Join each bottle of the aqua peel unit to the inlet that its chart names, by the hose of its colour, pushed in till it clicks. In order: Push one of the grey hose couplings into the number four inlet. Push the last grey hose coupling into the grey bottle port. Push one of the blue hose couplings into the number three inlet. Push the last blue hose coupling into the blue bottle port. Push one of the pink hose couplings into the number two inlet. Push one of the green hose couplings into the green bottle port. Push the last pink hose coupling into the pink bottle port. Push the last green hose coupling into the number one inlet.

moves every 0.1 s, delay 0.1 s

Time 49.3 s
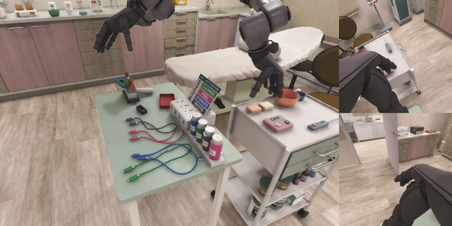C534 R453550424491580441403505522096t515488623i526605624m505606625r484606622l460602603e461540519 L581584406490596473409480463096t515512623i526395624m505394625r484394622l460398603e573503486

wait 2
Rr501490501l500498501
Rr504458494l505476507
Rr505436467l511447495
Rr504447447l512439468
Rr501475456l508459453
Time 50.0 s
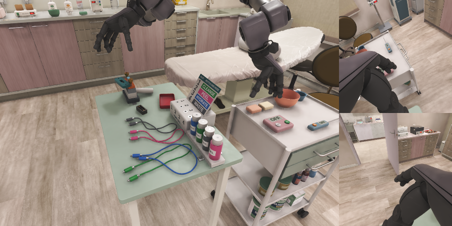C534 R453550424491580441403505522096t515488623i526605624m505606625r488552605l469563607e461540519 L581584406490596473409480463096t515512623i526395624m505394625r484394622l460398603e573503486

Rr500496477l502488464
Rr500499493l499501484
Rr500500494l500501494
R501501499501498500500t500503501i500497501m500496500l500500496 L501499499
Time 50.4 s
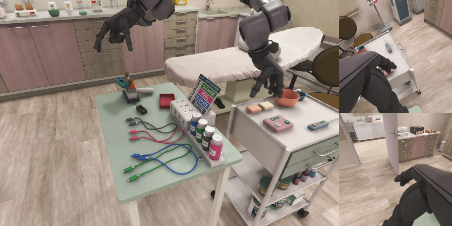C534 R453550424491580441403505522096t515488623i526605624m505606625r489539570l473538563e461540519 L581584406490596473409480463096t515512623i526395624m505394625r484394622l460398603e573503486

R503503498503495500500t500507501i499493501m500493500 L503499498499499500500
R505506496506491499500t500510501i499490501m500490500 L507497497498498499500
R507509495508486499500t500511501i499489500m500489500 L510495496497498499500
R509511494509482499500t500511500i499490500m500489500 L512494495496498499500
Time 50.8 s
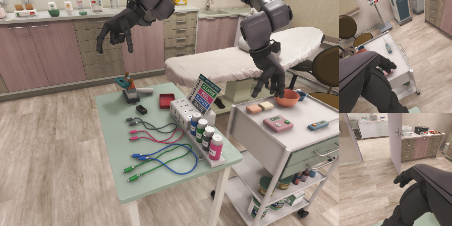C534 R455552422497584445401505512086t515496624i525596626m505598625r489540566l473538560e460540519 L583583405491595471410480462096t515512623i526395624m505394625r484394622l460398603e573503486

R512512494511479499500t500511500i499490500m500489500 L515494495496497499500
R513513494511477500500t500511500i499490500m500489500 L517493495495497499500
R513512494510476500500t500511500i499490500m500489500 L517491494495497499500
R513511496510476500500t500511500i499490500m500489500 L516493497496497498500
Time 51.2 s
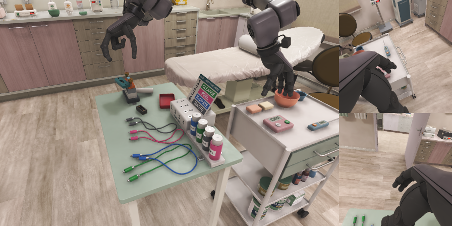C534 R460557420511590458401506485063t515507624i524585626m505586625r489540566l473538560e457539518 L589580402493593465411478460096t515512623i526395624m505394625r484394622l460398603e574506488

R514509497509476500500t500510500i499489500m500488500 L515491495495497498500
R514509498508477500500t500509500i499489500m500488500 L516491496495497498500
R514509499507476500500t500509500i499494500m500495500 L517492497496497498500
R514508499506476500500t500503500i499494500m500495500 L517491497496497498500
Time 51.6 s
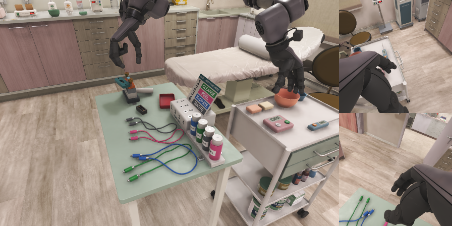C534 R466562420523595478413510452038t515520625i523572626m505572625r489540566l473538560e453538517 L596577400497591459412478457096t515512623i526395624m505394625r484394622l460398603e576509490

R514507500505476500500t500504500 L516490498495497498500
R513506501505476500500t500503499i500496499m500497499 L515491499495497499500
R513506502504476500500t501514497i499493498m500493498r500501498l500500498 L516490499495497498500
R514505501503476499500t500502500i500501500m500499500r500500501l500499500 L516489499496497498500
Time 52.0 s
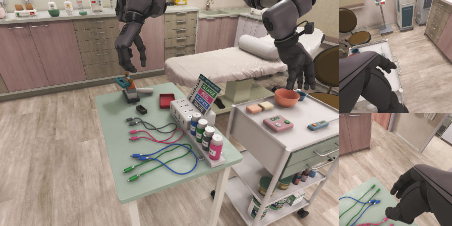C534 R472565420527596496436515425027t515525625i522566626m505567625r489540566l473538560e449537516 L603572399501588452414477455096t515512623i526395624m505394625r484394622l460398603e578511492

R513504503502476499500i500502501m500501501r500500501l500500501 L516490500496497498500
R513503503501477500500i500504501l500500501 L516490500495498498500
R513503503500477500500i500501500 L515489501495498498500
R513503504500477499500 L516489501496497498500
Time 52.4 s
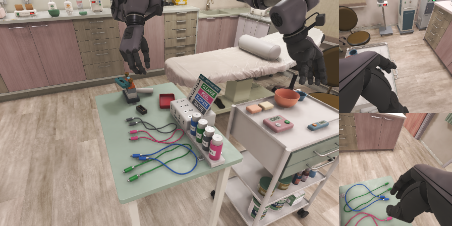C534 R479567422526596510471518406024t515528624i522567626m505566625r489540566l473537560e444535515 L611567399506584446415476453096t515512623i526395624m505394625r484394622l460398603e579515495

R511502504499477499500 L515488501496497497500
R512501504498477499500 L515488502496497497500
R512500504497477499500 L515488503495498498500
R512499504497478499500 L515488503495498498500
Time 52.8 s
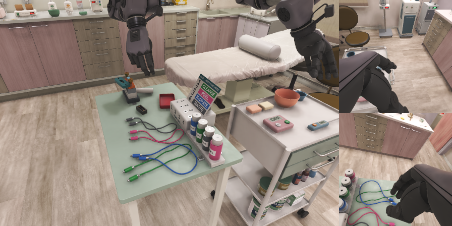C534 R484568424522596517505516401024t515527624i522567625m505566625r489540566l473537560e440534514 L618562399512580441416476451096t515512623i526395624m505394625r484394622l460398603e581517498

R511499505496478498500 L515488503496497497500
R511499504495479498500 L514488503496497497500
R511498504495479498500 L513487504495498498500
R511498505495481498500 L513487505496498498500
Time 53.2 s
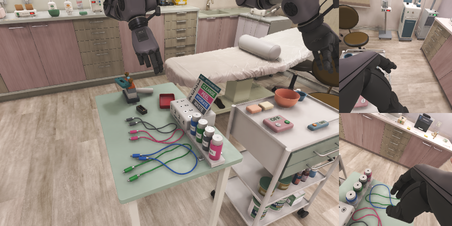C534 R489568426518597517537509408024t515527624i522567625m505566625r489540566l473537560e436532513 L625556400517575436417476450096t515512623i526395624m505394625r484394622l460398603e582519500

R509498504494483498500 L512488504496498497500
R507498503495487497500 L509491503497498498500
R505499503497491498500 L506494503498499499500
R502499501499495499500 L503496501
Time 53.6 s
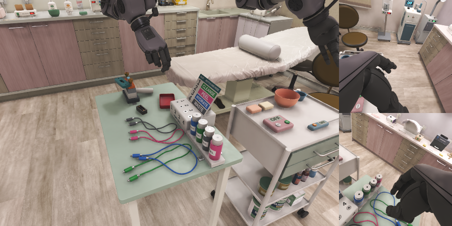C534 R493567427517598514557502418024t515527624i522567625m505566625r489540566l473537560e434531512 L629552402520572433418475449096t515512623i526395624m505394625r484394622l460398603e583520502

hold
R500500500
R500500500500500500500
R500500500
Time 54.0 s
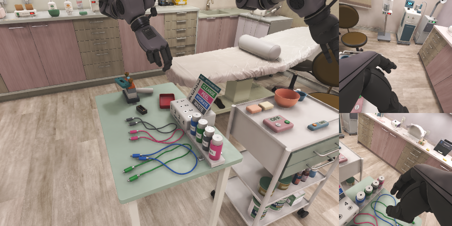C534 R493567428518598514560500420024t515527624i522567625m505566625r489540566l473537560e433530512 L630551402521571433418475449096t515512623i526395624m505394625r484394622l460398603e583521502

R500500500 B498495506
B494483520
B490469537
B486457550
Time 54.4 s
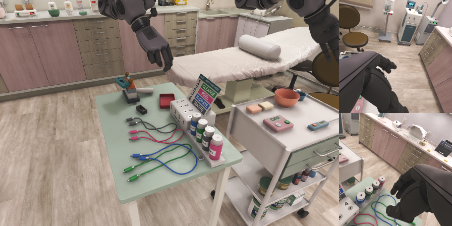C534 R494567426517598514564500423024t515527624i522567625m505566625r489540566l473537560e428531506 L631550406524571434420476445096t515512623i526395624m505394625r484394622l460398603e579521505

B485452556
L500500500 B485453554
B488462545
B492475530
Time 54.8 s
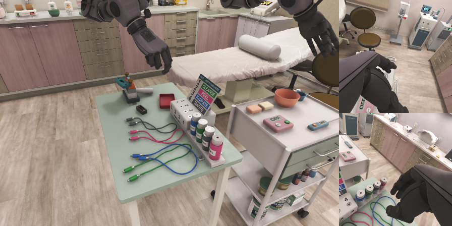C534 R492567421514598517574500433024t515527624i522567625m505566625r489540566l473537560e418531493 L631551421533571437429475435096t515512623i526395624m505394625r484394622l460398603e567521511

hold
hold
hold
hold
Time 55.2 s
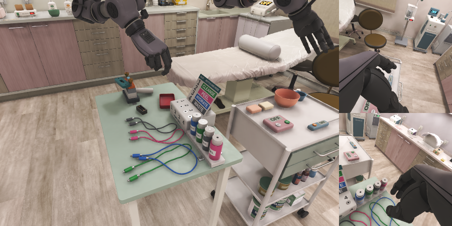C534 R492567419514598517578500437024t515527624i522567625m505566625r489540566l473537560e414530487 L631550427536571439432475431096t515512623i526395624m505394625r484394622l460398603e562521513

hold
hold
hold
R500504500e500504500 L500504500e500504500
R500510500e500510500 L500510500e500510500
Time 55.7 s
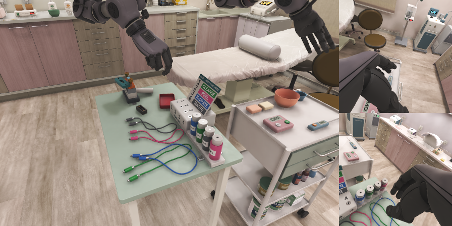C534 R492567419514598517578500437024t515527624i522567625m505566625r489540566l473537560e414530487 L631550427536571439432475431096t515512623i526395624m505394625r484394622l460398603e562521513

R500516500e500517500 L500517500e500517500
R500521500e500521500 L500522500e500520500
R500527500e502523502 L500526500e500522501
R500525500e502522502 L500525500e500521501
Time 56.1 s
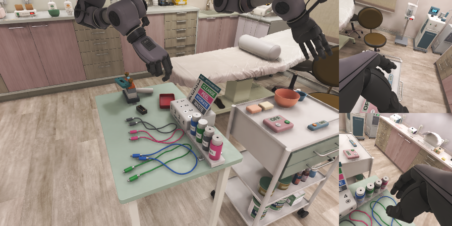C534 R492574419514598517578500437024t515527624i522567625m505566625r489540566l473537560e414537487 L631558427536571439432475431096t515512623i526395624m505394625r484394622l460398603e562527513

R500522500e500521501 L500522500e500521500
R500520500e500521500 L500520500e500521500
R500520500e500521500 L500520500e500521500
R500519500e500520500 L500519500e500520500
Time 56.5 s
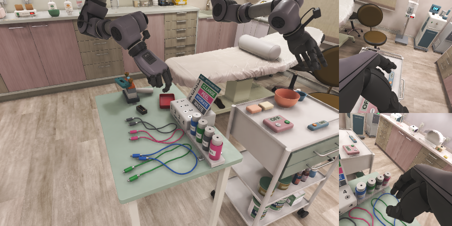C534 R492584419514598517578500437024t515527624i522567625m505566625r489540566l473537560e415547488 L631568427536571439432475431096t515512623i526395624m505394625r484394622l460398603e562536513

R500520500e500520500 L500520500e500520500
R500520500e499520500 L500520500e500520500
R500520500e500520500 L500520500e500520500
R500520500e500520499 L500519500e500520500
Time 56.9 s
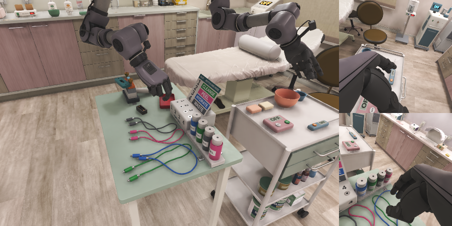C534 R492593419514598517578500437024t515527624i522567625m505566625r489540566l473537560e415555488 L631577427536571439432475431096t515512623i526395624m505394625r484394622l460398603e562545513

R500520500e500520500 L500520500e500520500
R500519500e499519499 L500519500e500520500
R500515500e498519498 L500516500e500520500
R500509500e497514497 L500509500e500516499
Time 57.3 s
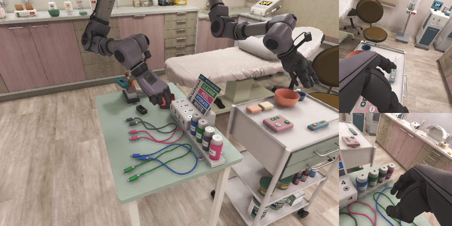C534 R492602419514598517578500437024t515527624i522567625m505566625r489540566l473537560e414564488 L631586427536571439432475431096t515512623i526395624m505394625r484394622l460398603e562554513

hold
hold
R500501500 L500501500
hold
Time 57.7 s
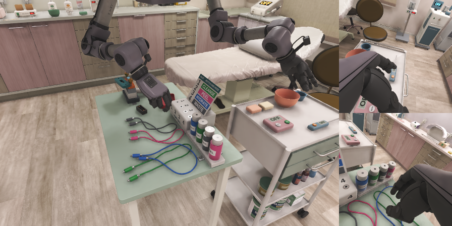C534 R492604419514598517578500437024t515527624i522567625m505566625r489540566l473537560e414568487 L631588427536571439432475431096t515512623i526395624m505394625r484394622l460398603e562558513

hold
R495504505499502501500
R489508511498505502500
R480514519498507503500
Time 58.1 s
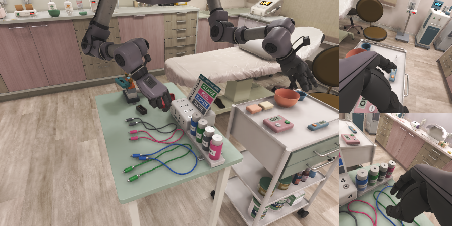C534 R490605421513598516576500435024t515527624i522567625m505566625r489540566l473537560e412568491 L631588427536571439432475431096t515512623i526395624m505394625r484394622l460398603e562558513

R473519524497508504500
R467524529497509504500
R464527534497510504500
R462529535496510504500 L500500500
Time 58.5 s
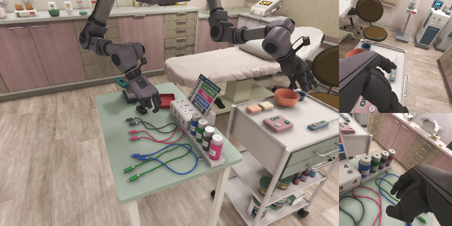C534 R480613430510599511568501427024t515527624i522567625m505566625r489540566l473537560e406564504 L631588427536571439432475431096t515512623i526395624m505394625r484394622l460398603e562558513

R462531535496510504500
R464532533497509504500
R465533532497510505500
R473530525497510505500
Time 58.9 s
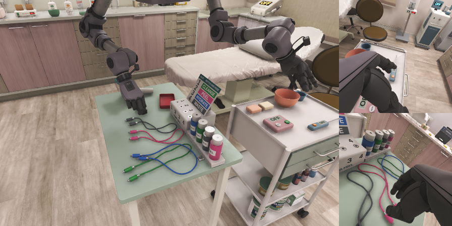C534 R461628446504600504555501417024t515527624i522567625m505566625r489540566l473537560e401554530 L631588427536571439432475431096t515512623i526395624m505394625r484394622l460398603e562558513

R480527519497509504500
R488522512497507503500
R494516506498505503500
R499508502499503502500
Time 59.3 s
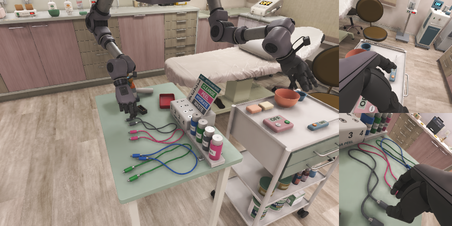C534 R454638454500600500545500411024t515527624i522567625m505566625r489540566l473537560e405553537 L631588427536571439432475431096t515512623i526395624m505394625r484394622l460398603e562558513

R500502500
hold
hold
R503508497
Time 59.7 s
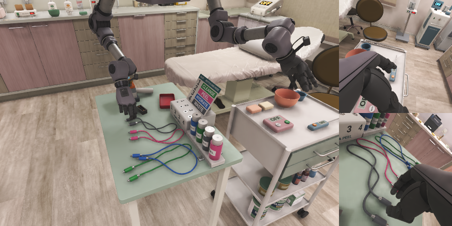C534 R453640454498600499543500410024t515527624i522567625m505566625r489540566l473537560e408554538 L631588427536571439432475431096t515512623i526395624m505394625r484394622l460398603e562558513

R505516495500499500500
R505521495
R503520496500499500500
R502516498
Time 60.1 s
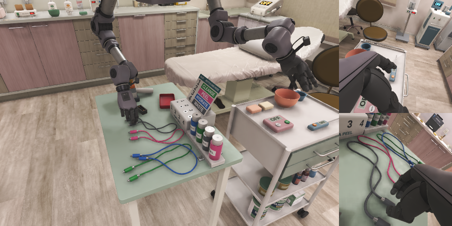C534 R455647452498600499544500410024t515527624i522567625m505566625r489540566l473537560e412559535 L631588427536571439432475431096t515512623i526395624m505394625r484394622l460398603e562558513

R501510499
R500506500
hold
hold
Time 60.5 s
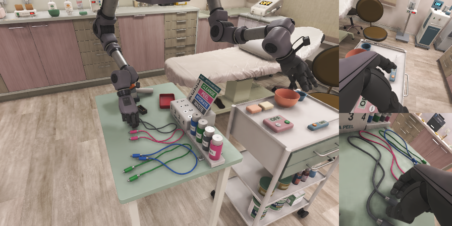C534 R455650452498600499544500410025t515526625i522566625m505566625r489540566l473537560e413560535 L631588427536571439432475431096t515512623i526395624m505394625r484394622l460398603e562558513

Rt500505500i500497500m500496500
R499502501t500506500i500495500m500495500
Rm500494500
R500502500t500507500i500495500m500494500
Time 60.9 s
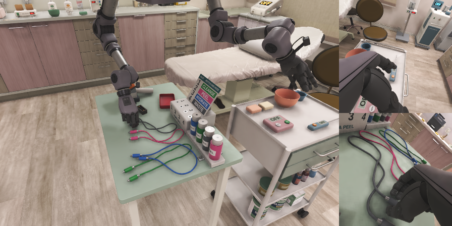C534 R455650452498600500544501410020t515528625i522563625m505563626r489540566l473537560e413560535 L631588427536571439432475431096t515512623i526395624m505394625r484394622l460398603e562558513

Rt500507499i500495500m500494500
Rt500508499i500495500m500494500
Rt500509499i500495500m500494500
Rt500503499i500495500m500499499
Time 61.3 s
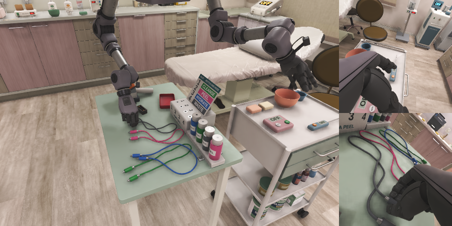C534 R455650452498600500544501410012t515530625i521558625m505557626r489540566l473537560e413560535 L631588427536571439432475431096t515512623i526395624m505394625r484394622l460398603e562558513

Rt501512497i500496499m500495498r500500499
Rt502527490i499490496m500489494r500500497l500500498
Rt505540482i499484492m500483491
Rt505542479i499482491m500482489r500500497l500500497
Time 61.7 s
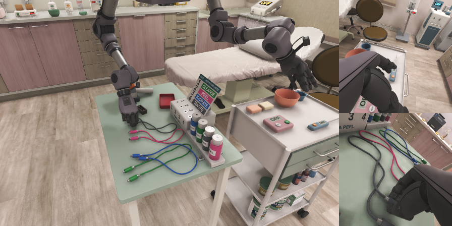C534 R455650452498600500544501410009t515531625i521556625m505555626r489540564l473538559e413560535 L631588427536571439432475431096t515512623i526395624m505394625r484394622l460398603e562558513

Ri498481491m500481489r500500497
Rt506540480l500500498
R500501500r500500497l500500498
R500496500r500500497l500500498
R501490499500500498500
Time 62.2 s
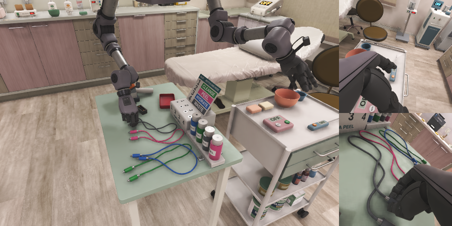C534 R455650452498600499544500410008t514533625i521556625m505555625r489540561l473538556e413560535 L631588427536571439432475431096t515512623i526395624m505394625r484394622l460398603e562558513

R504482498501501494500m500480489r500501497l500501498
R508476498503502488500
R515471496505502481500
R522470494507503477500r500501499l500501498
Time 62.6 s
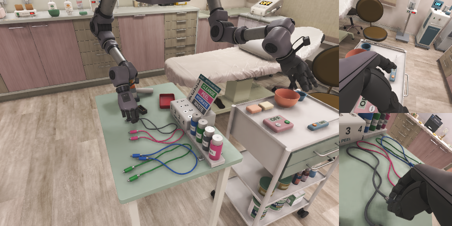C534 R458641451511599502542497409007t515533624i521556625m505555626r488541557l473538553e406556533 L631588427536571439432475431096t515512623i526395624m505394625r484394622l460398603e562558513

R529472492508503475500
R533477492507503475500
R535481492507504475500r500501499l500501499
R536486493508504475500
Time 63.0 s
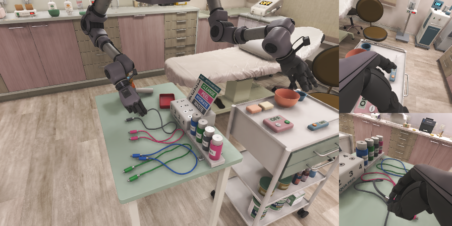C534 R471631449542590510537493407007t515533624i521556625m505555626r488542556l472539551e401555528 L631588427536571439432475431096t515512623i526395624m505394625r484394622l460398603e562558513

R538488492507503475500
R539491492507503475500
R538494493507503476500
R537497494507503477500
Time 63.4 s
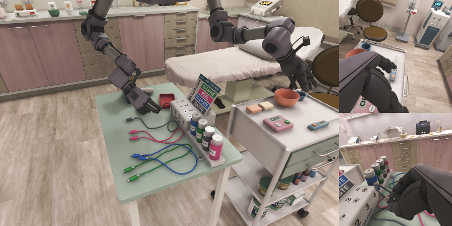C534 R488624446572567515529490405007t515533624i521556625m505555626r488543555l472540551e403559521 L631588427536571439432475431096t515512623i526395624m505394625r484394622l460398603e562558513

R535499495507503479500
R534501496506503480500
R534504497506502479500
R531506498507502478500
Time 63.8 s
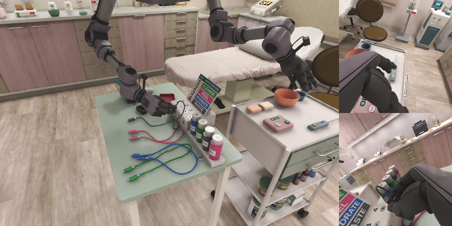C534 R505623444591539516521491403007t515533624i521556625m505555626r488543555l472540551e410566512 L631588427536571439432475431096t515512623i526395624m505394625r484394622l460398603e562558513

R528507498506503478500
R524509500505503482500
R518509501504502487500
R511507502
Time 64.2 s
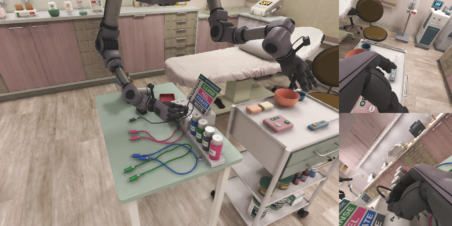C534 R517624443599508514514494401007t515533624i521556625m505555626r488543555l472540551e424573506 L631588427536571439432475431096t515512623i526395624m505394625r484394622l460398603e562558513

R506505502t506540480i498480491m500480488
hold
R501501501
hold
